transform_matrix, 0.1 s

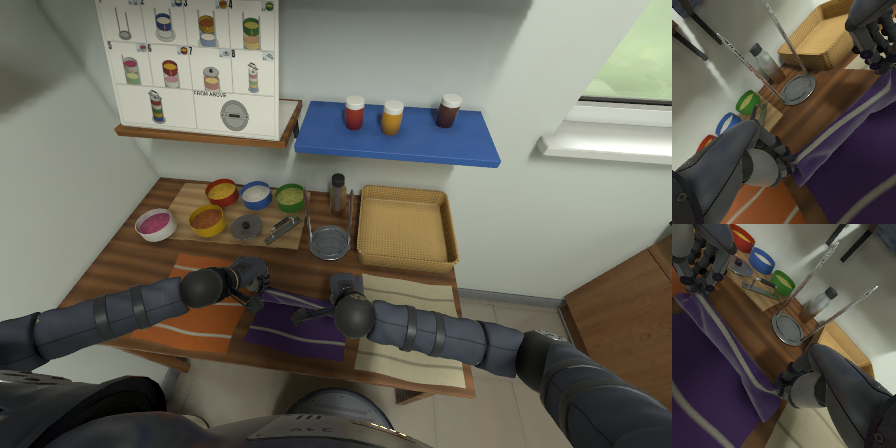R 386 40 92, 1 -1 -100, 97 25 1, 0, tips 11 44 124, 20 49 125, 4 53 127, -12 47 122, -28 49 110. L 397 251 93, 2 0 -100, -97 26 -2, 0, tips 15 -39 125, 22 -53 126, 4 -51 126, -13 -47 122, -28 -49 109. Base. Head 8 52. Camera 125 11 751, 61 9 -79, 14 -99 0
right matrix: -0.253 0.967 0.015 0.386 0.968 0.253 -0.007 0.040 -0.010 0.013 -1.000 0.092; gripper: 0.000; thumb: 0.011 0.044 0.124; index: 0.020 0.049 0.125; middle: 0.004 0.053 0.127; ring: -0.012 0.047 0.122; little: -0.028 0.049 0.110
left matrix: -0.259 -0.966 0.017 0.397 -0.966 0.259 0.003 0.251 -0.007 -0.016 -1.000 0.093; gripper: 0.000; thumb: 0.015 -0.039 0.125; index: 0.022 -0.053 0.126; middle: 0.004 -0.051 0.126; ring: -0.013 -0.047 0.122; little: -0.028 -0.049 0.109
base: 0.000 0.000 0.000
head: 0.140 0.908

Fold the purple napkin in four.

right matrix: -0.252 0.964 0.082 0.379 0.967 0.253 -0.007 0.040 -0.028 0.078 -0.997 0.083; thumb: 0.016 0.059 0.118; index: 0.020 0.039 0.121; middle: 0.005 0.044 0.123; little: -0.028 0.050 0.109
left matrix: -0.258 -0.962 0.090 0.391 -0.966 0.259 0.005 0.252 -0.028 -0.085 -0.996 0.084; thumb: 0.017 -0.056 0.118; index: 0.020 -0.042 0.122; middle: 0.004 -0.046 0.123; ring: -0.013 -0.048 0.122
head: 0.142 0.908
